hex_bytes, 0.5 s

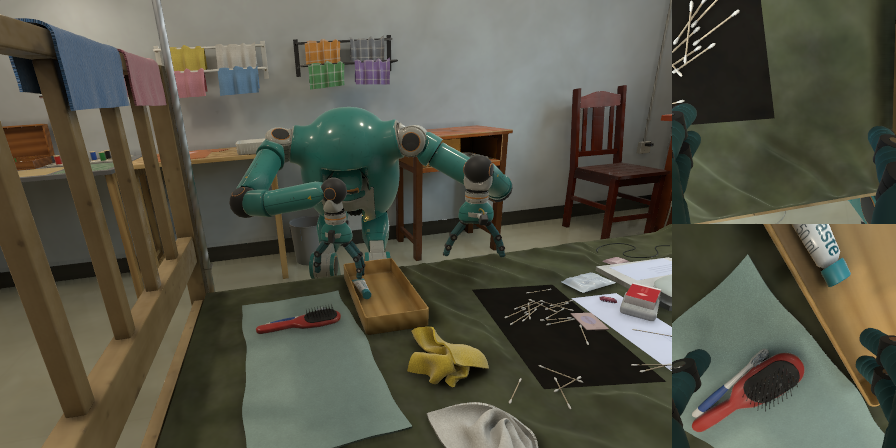R -23 478 993, 0 100 -2, 93 0 -36, 115, tips 0 -67 146, 12 65 147, -12 65 147. L 363 442 991, 0 100 0, -99 0 12, 126, tips 0 75 145, 12 -74 147, -12 -74 147. Base. Camera 597, -2 32 95, 100 6 0

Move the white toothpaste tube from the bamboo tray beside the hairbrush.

B28A5784280681343B17F800800800800800800800800800800800800800800800000800800800800800800800800800800800800
